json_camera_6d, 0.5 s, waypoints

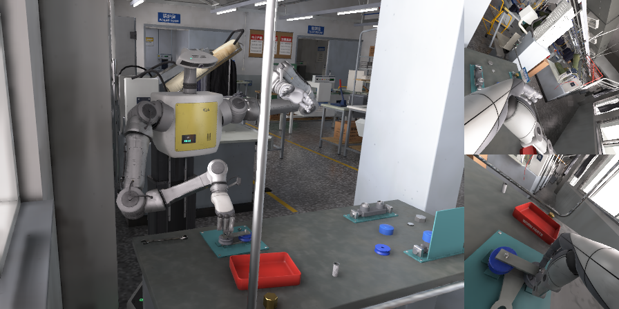R -21 287 1380, -5 96 26, 26 26 -93, 5, tips 17 35 123, 19 66 124, 7 47 79, -11 44 71. L 256 -221 1497, -17 39 -91, -93 -37 2, 104, tips 9 10 133, 25 -112 135, 7 -113 135, -11 -113 131. Camera 678, 4 -97 -25
{"right": {"position": [-0.021, 0.287, 1.380], "rotation": [0.963, -0.026, 0.267, 0.264, 0.262, -0.928], "gripper": 0.005, "thumb": [0.017, 0.035, 0.123], "index": [0.019, 0.066, 0.124], "middle": [0.007, 0.047, 0.079], "ring": [-0.011, 0.044, 0.071]}, "left": {"position": [0.256, -0.221, 1.497], "rotation": [0.328, -0.845, -0.422, -0.929, -0.370, 0.019], "gripper": 0.104, "thumb": [0.009, 0.010, 0.133], "index": [0.025, -0.112, 0.135], "middle": [0.007, -0.113, 0.135], "ring": [-0.011, -0.113, 0.131]}}

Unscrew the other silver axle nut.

{"right": {"position": [-0.021, 0.287, 1.380], "rotation": [0.954, -0.029, 0.298, 0.295, 0.261, -0.919], "gripper": 0.000, "thumb": [0.018, 0.043, 0.123], "index": [0.019, 0.064, 0.124], "middle": [0.007, 0.047, 0.080], "ring": [-0.011, 0.044, 0.071]}, "left": {"position": [0.257, -0.221, 1.497], "rotation": [0.327, -0.846, -0.422, -0.929, -0.369, 0.020], "gripper": 0.104, "thumb": [0.009, 0.010, 0.133], "index": [0.025, -0.112, 0.135], "middle": [0.007, -0.113, 0.135], "ring": [-0.011, -0.113, 0.131]}}
